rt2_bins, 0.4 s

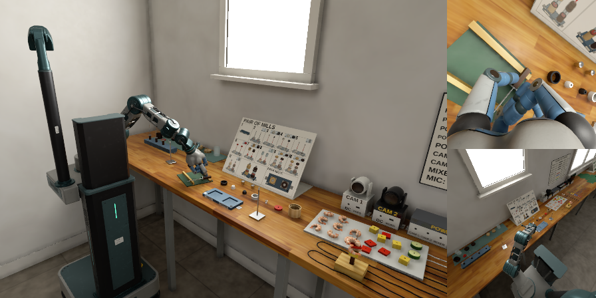R -366 -462 905, -14 -45 -88, -96 29 0, 21, tips 0 -20 157, -23 0 98, 0 20 158, 14 0 132. Base. Camera -1471 504 1558, 66 -67 -33, -71 -71 2

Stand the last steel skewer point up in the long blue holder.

0 128 127 113 128 128 128 220 128 128 128 128 128 128 128 128 128 128 128 128 128 128 128
